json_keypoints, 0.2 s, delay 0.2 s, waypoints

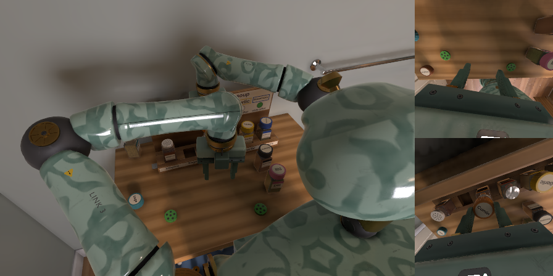R 585 60 152, 0 1 -100, -10 -99 -1, 44. L 379 91 147, 0 1 -100, -26 -97 -1, 58. Base. Camera 60 209 609, 70 -19 -69, -28 -96 -2
{"right": {"points": [585.3, 59.6, 271.7, 588.3, 92.2, 151.8, 581.7, 28.3, 151.5]}, "left": {"points": [379.9, 90.1, 267.4, 369.3, 53.2, 147.2, 389.5, 128.7, 147.7]}, "base": [0.0, 0.0, 0.000]}

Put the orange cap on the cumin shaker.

{"right": {"points": [585.5, 58.7, 251.2, 588.0, 86.9, 131.4, 582.3, 31.8, 131.1]}, "left": {"points": [379.6, 91.1, 267.3, 369.5, 53.1, 147.4, 389.6, 128.7, 147.3]}, "base": [0.1, 0.0, 0.000]}
